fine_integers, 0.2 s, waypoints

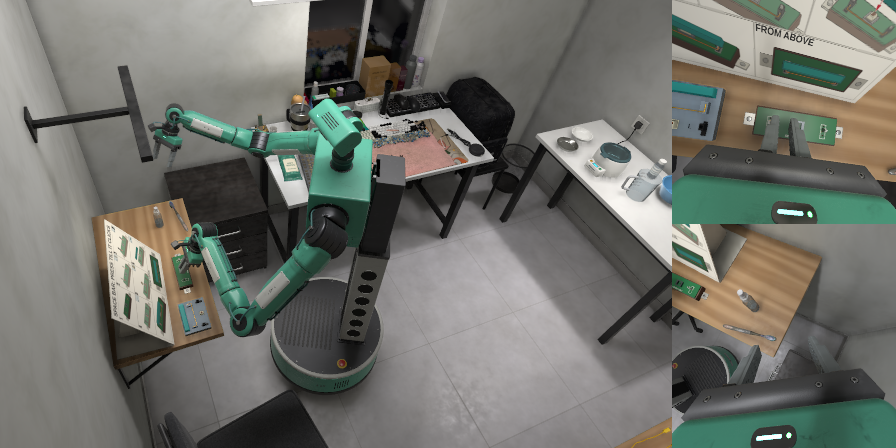R 797 -248 1012, 24 44 -87, 89 -46 1, 70. L 607 185 870, 44 22 -87, 46 -89 0, 15. Base. Camera 95 1255 2459, -3 -66 -75, -99 -8 11
79717,-24768,101211,-23937,-14656,-6513,6966,60693,18473,86991,-28479,-6997,-7458,1498,0,0,0

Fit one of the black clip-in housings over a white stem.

79733,-24788,101215,-23881,-14626,-6638,6966,55111,26939,86872,-28451,-7019,-7442,1645,37,18,5
